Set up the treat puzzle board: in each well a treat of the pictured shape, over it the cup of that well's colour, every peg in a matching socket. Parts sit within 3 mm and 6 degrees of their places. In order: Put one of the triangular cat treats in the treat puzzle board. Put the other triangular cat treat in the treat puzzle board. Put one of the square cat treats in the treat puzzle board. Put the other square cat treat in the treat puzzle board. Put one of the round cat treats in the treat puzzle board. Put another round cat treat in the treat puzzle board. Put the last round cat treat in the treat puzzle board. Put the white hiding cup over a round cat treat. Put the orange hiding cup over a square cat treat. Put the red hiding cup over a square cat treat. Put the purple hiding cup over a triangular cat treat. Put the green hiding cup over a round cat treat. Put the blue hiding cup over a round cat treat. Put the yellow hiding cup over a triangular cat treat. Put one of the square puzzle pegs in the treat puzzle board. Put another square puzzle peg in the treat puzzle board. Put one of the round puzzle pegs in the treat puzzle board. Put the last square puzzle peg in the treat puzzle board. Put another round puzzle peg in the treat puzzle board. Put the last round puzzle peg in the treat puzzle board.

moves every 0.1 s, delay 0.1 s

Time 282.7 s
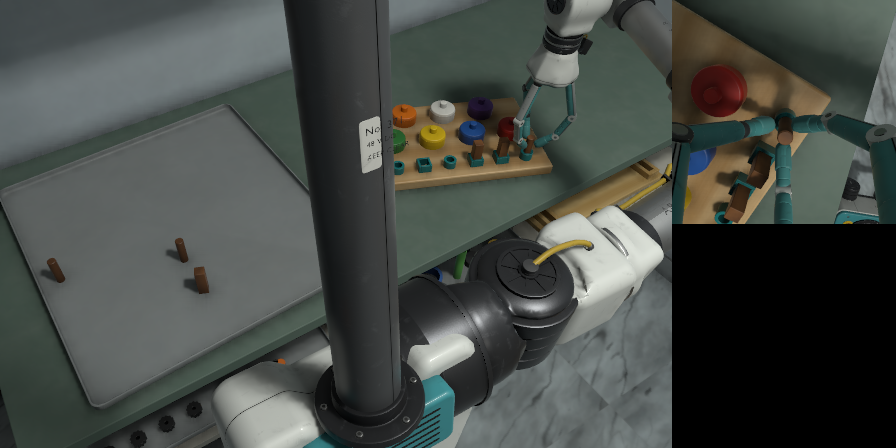C548 R589694475498600502515502401018t500483699i514507699m486507699e623634390

Ri501501500m499501500
R500498498
hold
hold
R500498498
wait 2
R500491498
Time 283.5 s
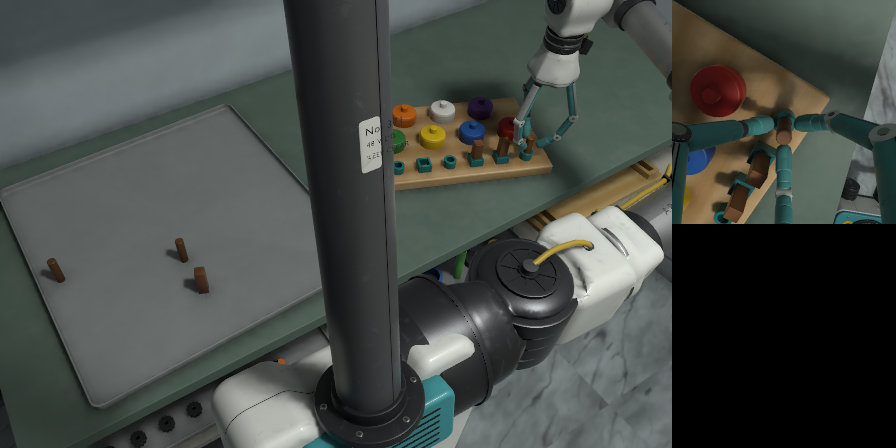C548 R589694474498600502515502401022t500483699i515508699m485509699e623634390

R497484497t500496500i503502500m497502500
R486476492500499500500i504502500m496502500
R471473485500497500500i503502500
R455477477500494500500
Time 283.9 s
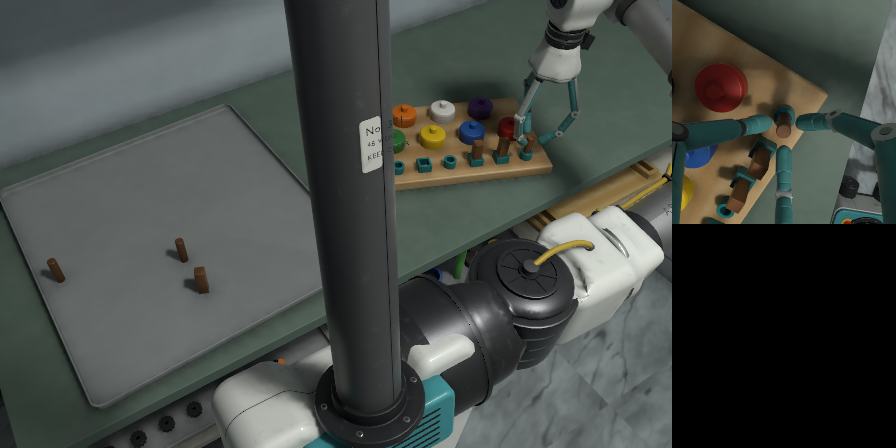C548 R587690473498600502515502401029t500479699i518510699m482510699e623633391

R443483470500491499500
R436491466499490499500
R433495465499490499500
R432498464499490500500
